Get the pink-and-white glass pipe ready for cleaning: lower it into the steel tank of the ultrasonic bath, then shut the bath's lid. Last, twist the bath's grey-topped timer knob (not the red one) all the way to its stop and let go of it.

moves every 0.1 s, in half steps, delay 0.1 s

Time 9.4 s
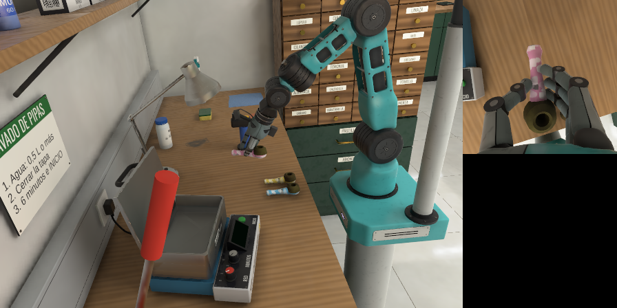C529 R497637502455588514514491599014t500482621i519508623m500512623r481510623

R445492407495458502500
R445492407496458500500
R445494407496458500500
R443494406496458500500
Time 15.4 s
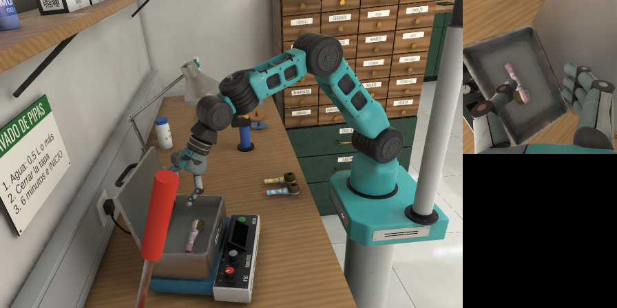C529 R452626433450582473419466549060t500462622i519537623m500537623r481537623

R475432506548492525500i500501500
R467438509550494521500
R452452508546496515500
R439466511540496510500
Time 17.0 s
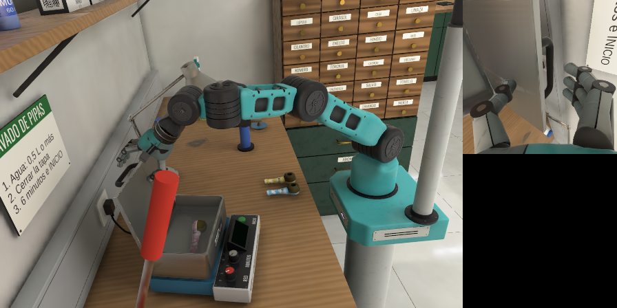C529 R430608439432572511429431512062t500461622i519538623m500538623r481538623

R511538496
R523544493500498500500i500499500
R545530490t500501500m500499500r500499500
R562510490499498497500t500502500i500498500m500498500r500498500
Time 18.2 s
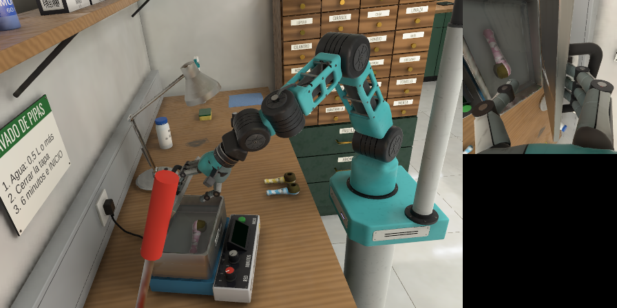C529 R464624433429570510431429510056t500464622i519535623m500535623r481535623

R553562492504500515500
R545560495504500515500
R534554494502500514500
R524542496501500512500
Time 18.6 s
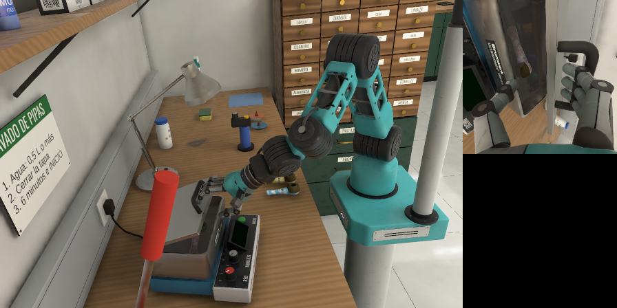C529 R475636431422562511439421509057t500463622i519535623m500535623r481535623

R517532497502500510500
R512524499501500507500
R507520499
R504516500501500503500r500502500
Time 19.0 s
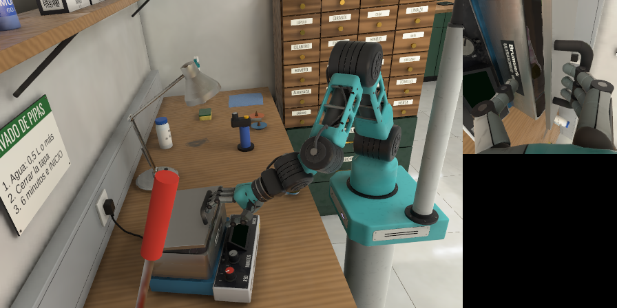C529 R478643431418556512444417508057t500463622i519535623m500535623r481535623

R503512499
R503510499
R500508500
R500506500r500502501
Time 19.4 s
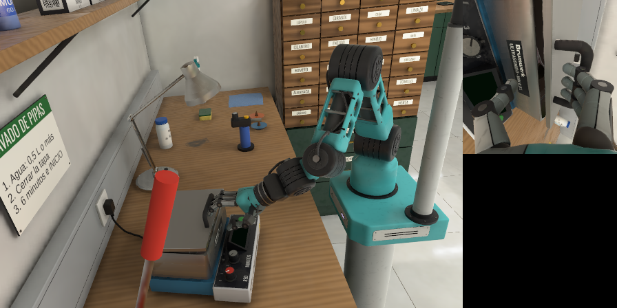C529 R479645430418556512445417508057t500463622i519535623m500535623r481535623

R500506500
R500506500r500503500
R500506500
R499504502
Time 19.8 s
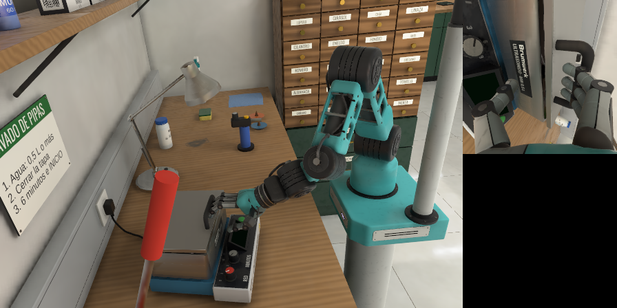C529 R479647430418555512445417508057t500463622i519535623m500535623r481535624

R499504502
R500506500
R500506500
R500506500
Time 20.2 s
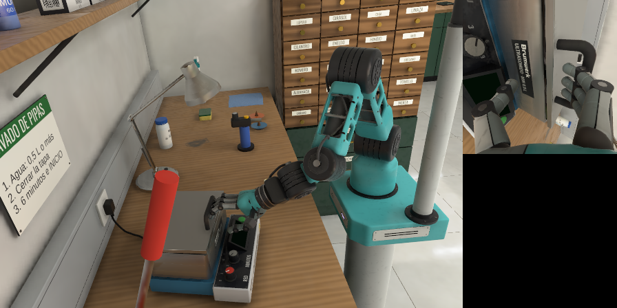C529 R479648430418555512445417508057t500463622i519535623m500535623r481536623

hold
R498504499
R498506499
R500506500
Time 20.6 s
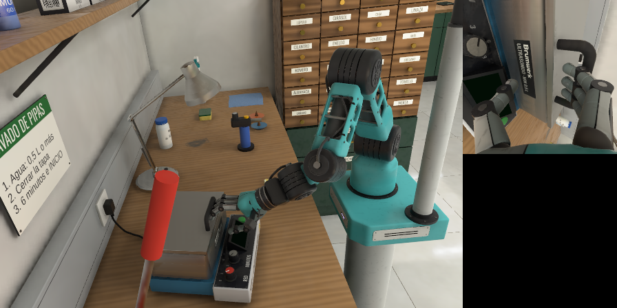C529 R479648430418555512445417508057t500463622i519535623m500535623r481536623

hold
Rr500501500
R498502499
Rr500500501
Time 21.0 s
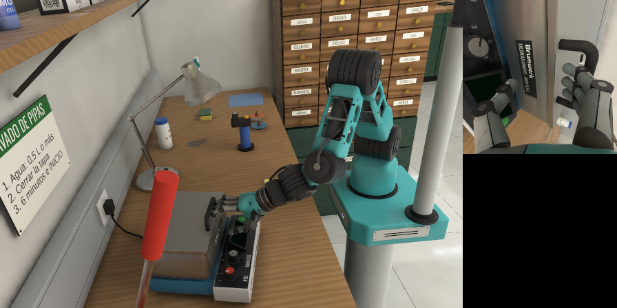C529 R480649430418555512445417508057t500463622i519535623m500535623r481537623

hold
Rr500499500
hold
hold
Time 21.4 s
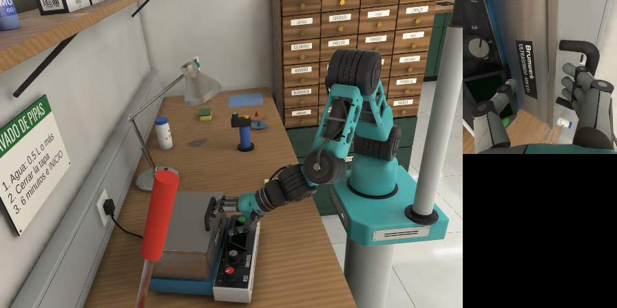C529 R479649430418555512445417508057t500463622i519535623m500535623r481536624

hold
R500502500
R502504501
hold
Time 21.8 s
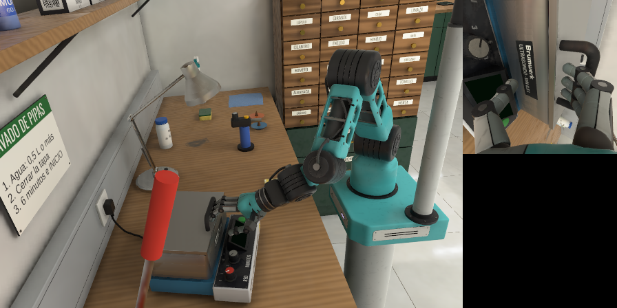C529 R479649430418556512445417508057t500463622i519535623m500535623r481536623

R502502501
R500504500
R503504499
R507500499499500497500
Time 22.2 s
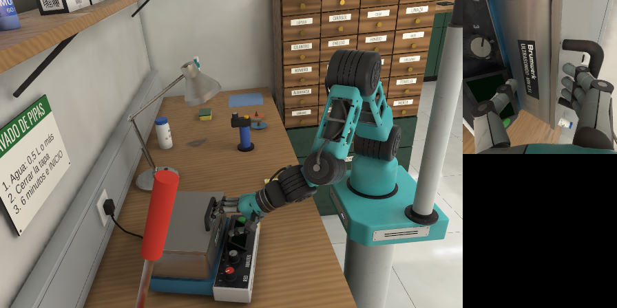C529 R480650430418556512445417508057t500463622i519535623m500535623r481536623

R512496497503498495500t500502500i500497500m500498500r500498500
R516494494507494490500t500506500i500494500m500494500r500494500
R520492492515488483500t500509500i500491500m500491500r500491500
R521492488525476474500t500505500i500495500m500495500r500495500
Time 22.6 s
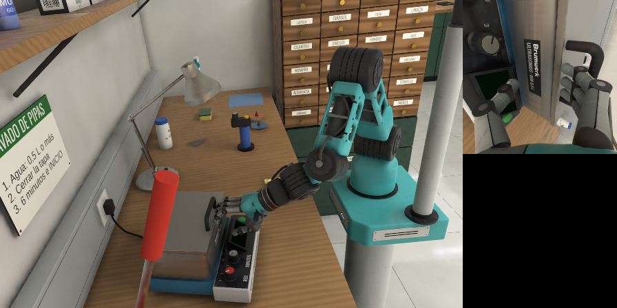C529 R482650430421560512440420504052t500466622i519532623m500532623r481533623

R520492485535466468500t500505500i500495500m500495500r500495500
R518494482540456464500t500502500i500499500m500499500r500499500
R516494481541450460500t500505499i500497500m500497500r500497500
R514498480540446462500t500502500i500498500
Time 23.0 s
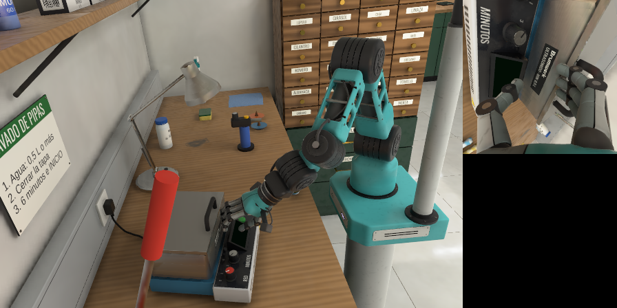C529 R487648426433574509428439468042t500471622i519527623m500527623r481528623

R511500481539442465500t500503500i500499500
R505504485539440470500t500509498i500495499m500495499r500495499
R500506487537436473500t500501500i500499500m500499500r500498500
R495508487534434476500
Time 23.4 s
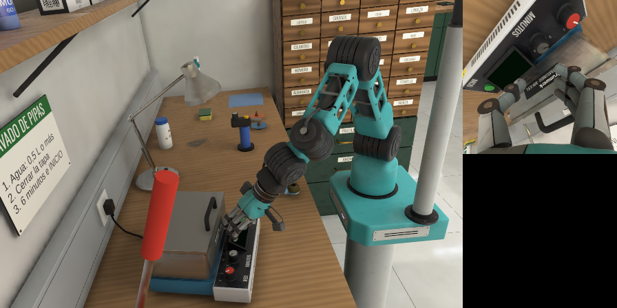C529 R489649423449585508440471426033t500476621i519524623m500524623r481525623

R495508487533434478500
R495512487530432479500
R493512488527432480500
R492510489527430480500
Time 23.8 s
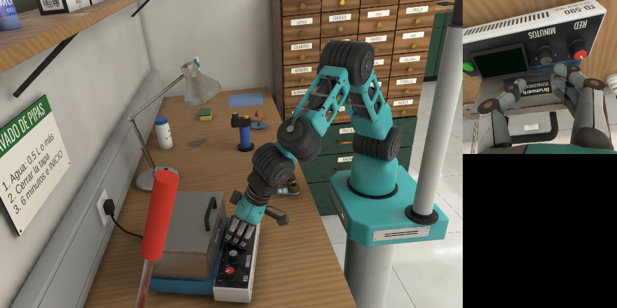C529 R488651420459591506480497402036t500474622i519524623m500524623r481525623

R493510488527428482500
R493512488523428480500
R494512488520428481500
R493514492519430483500
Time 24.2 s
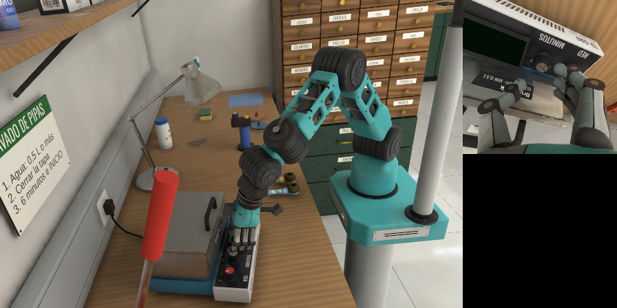C529 R487653417470595504531514406036t500474622i519524623m500524623r481525623

R491512496517430484500
R490514497513436486500
R491512500511446490500
R493510501508462493500
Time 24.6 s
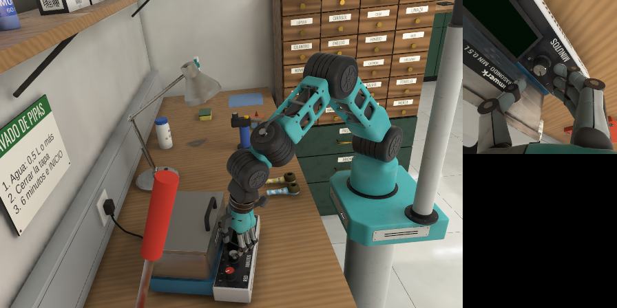C529 R485656416478597503572518433036t500474622i519524623m500524623r481525623

R496506500504478495500
R497502501501490498500
R500500500
hold
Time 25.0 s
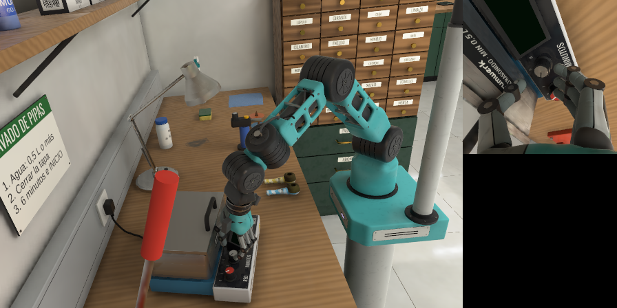C529 R484657416480598503582518445036t500474622i519524623m500524623r481525623

hold
R498508499500500496500
R496516500499500493500
R496528500500500491500
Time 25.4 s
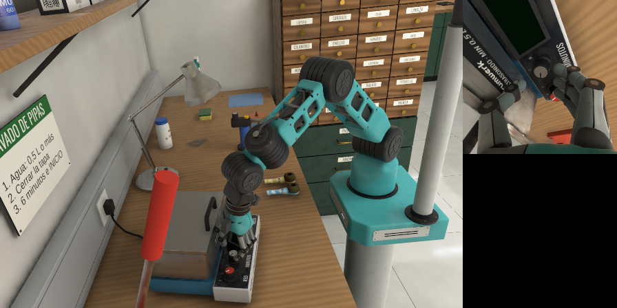C529 R484658416482598503582516445036t500474622i519525623m500524623r481525623

R498534499498500490500
R496530498
R496520500t500501500i500498500m500498500r500498500
Rt500504500i500495500m500495500r500495500
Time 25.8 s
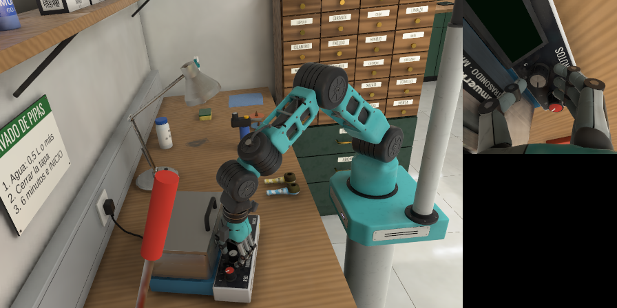C529 R484663416486599502583512445035t500475622i519524623m500524623r481525623

Rt500505500m500495500r500495500
Rt500505500i500495500m500495500r500495500
Rt500504500i500495500m500495500r500495500
Rt500504500i500495500m500495500r500495500
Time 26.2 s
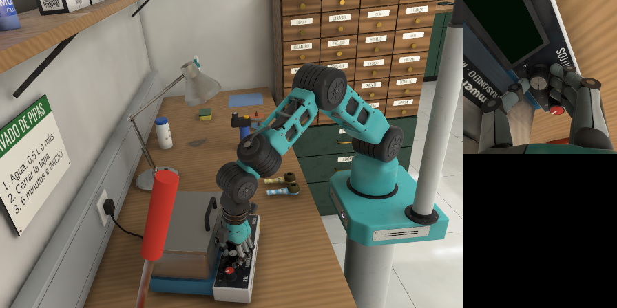C529 R484664416486599502583512445025t500480621i519519623m500519623r481519623

Rt500504500i500495500m500495500r500495500
Rt500500501i500495500m500499500r500495500
Rt500499500i500495500r500495500
Ri500495500r500495500
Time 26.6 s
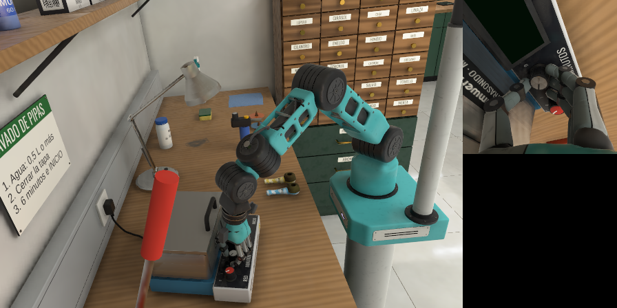C529 R483664416487599502583512445022t500481622i519514623m500518624r481514623

Ri500499500r500495500
Rr500494500
Ri500501500r500494500
Rr500494500
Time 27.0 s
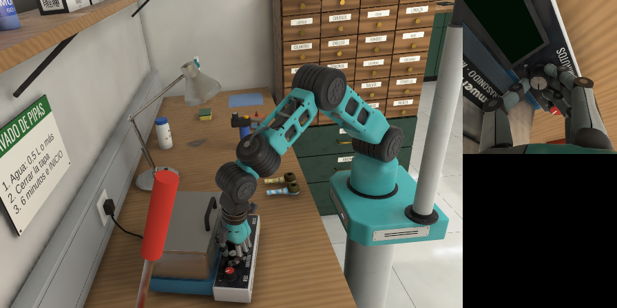C529 R484664416487599502583512445023t500480622i519513623m500518624r481508624

Rt500506498i500496498m500495498r500497498
Rt500518493i500490496m500489496r500493496
Rt500527487i500484494m500484494r500489493
Rt500528484i500484493m500482493r500489493
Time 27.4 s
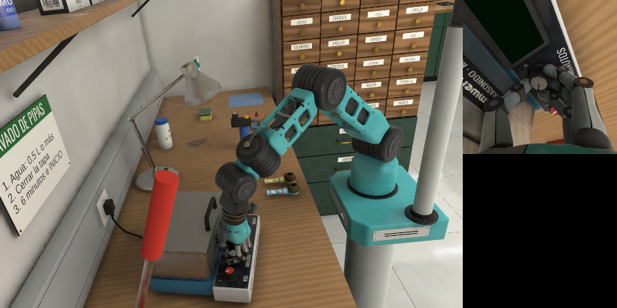C529 R483664416487599502583512445019t500483621i519512623m500517623r481501621

R502500501500502500500t500527485i500483493m500481493r500492496
R502500501500508500500
R499500502499516502500i500482492r500499500
R499500502496534503500
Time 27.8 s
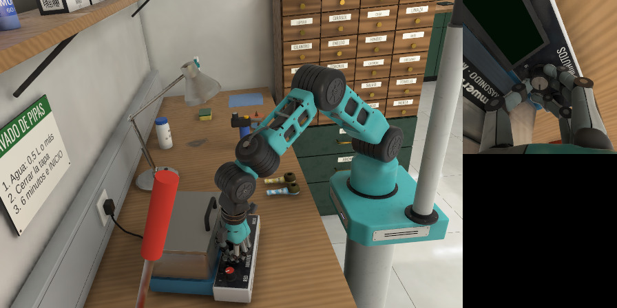C529 R483664416487599502581511442017t500485621i519512623m500517623r481492616

R498500504494552504500
R500500504491570505500
R499500506490582506500
R501500507488594507500
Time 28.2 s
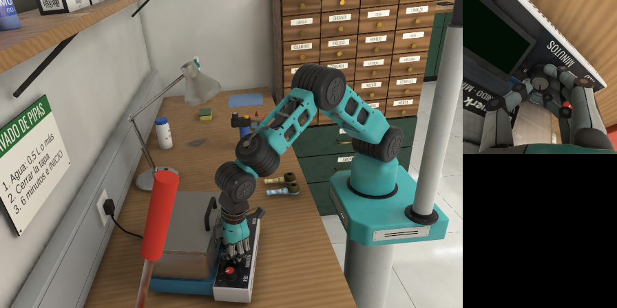C529 R483664417487599502557509419018t500485621i519512623m500517623r481492616

R501500507486602507500
R504500506486606507500t500525486i500481492m500479491
R505500504486604507500
R505500503485600508500
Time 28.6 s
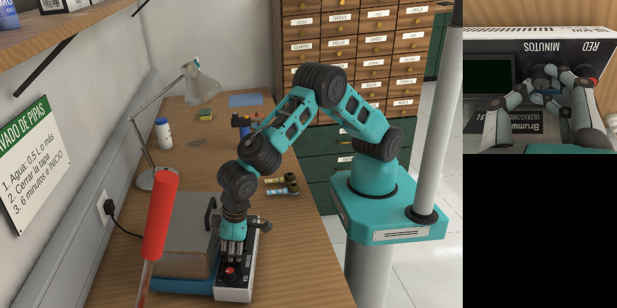C529 R483664418485599502481499402017t500486620i519513623m500518624r481492616

R505500503485596508500
R506500501486588507500t500522488i500480491m500477490
R504500500488580507500
R504500497488566507500
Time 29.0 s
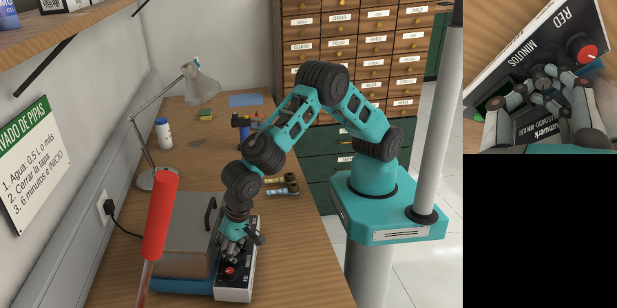C529 R484664419482598503425488434016t500488619i519513623m500519624r481492616

R504500497490552506500
R502500496493540505500
R502500496493532505500t500520490i500480491m500475489r500499500
R501500498494524504500
